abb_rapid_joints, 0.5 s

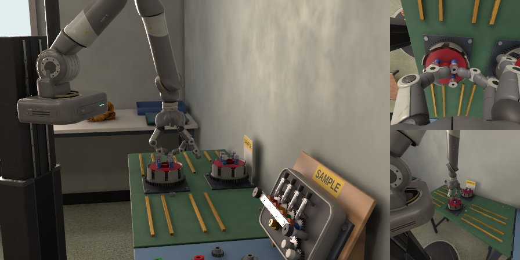R joints -10 38 28 131 -55 25 45, 378 228 118, 0 1 -100, 88 47 0, 13, tips 0 -21 158, 30 100 174, 0 15 161, -30 100 174. Torso joints 930. Base. Camera 1012 -1365 594, -31 93 -22, 95 32 -1
MoveAbsJ [-9.7,37.8,27.6,130.8,-55.4,25.1,44.8], vmax, fine, tool0;
g_MoveTo 12.7;
Set_thumb [0.0,-20.8,157.7];
Set_index [30.3,100.1,173.5];
Set_middle [0.0,15.2,160.8];
Set_ring [-30.3,100.3,173.6];
Set_torso [930.0];
Set_base [0.0,0.0,0.0];

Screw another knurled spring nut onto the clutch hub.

MoveAbsJ [-19.1,35.4,17.3,131.4,-40.1,19.7,81.2], vmax, fine, tool0;
g_MoveTo 0.0;
Set_thumb [0.0,-17.6,156.1];
Set_index [30.3,100.0,173.6];
Set_middle [0.0,9.2,157.8];
Set_ring [-30.3,100.2,173.6];
